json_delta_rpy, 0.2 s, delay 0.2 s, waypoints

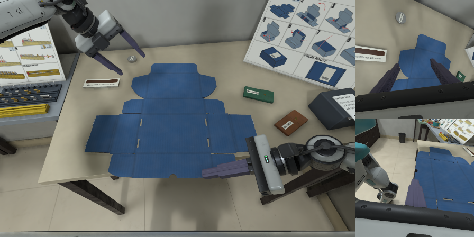R 299 -80 831, 0 87 -50, 100 0 0, 0. L 673 169 910, 27 -42 -87, 31 -81 49, 95. Base. Head 0 54. Camera 143 0 1297, 59 0 -81, 0 -100 0

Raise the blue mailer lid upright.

{"right": {"position": {"x": 0.3, "y": -0.3, "z": 0.5}, "rotation": {"roll": -0.7, "pitch": 0.2, "yaw": 0.0}}, "left": {"position": {"x": 10.6, "y": 2.4, "z": -28.9}, "rotation": {"roll": 0.0, "pitch": -0.1, "yaw": 0.4}}, "head": {"pan": -0.3, "tilt": 0.0}}
